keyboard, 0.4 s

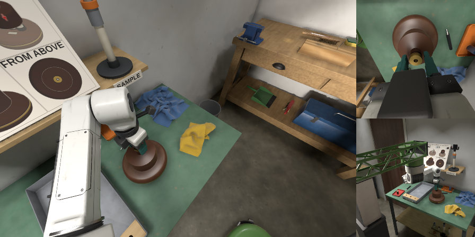R -144 464 219, 0 100 0, -84 0 55, 43. Base. Head -40 53. Camera 631, 0 80 60, 100 0 0

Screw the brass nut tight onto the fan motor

> e33 x28
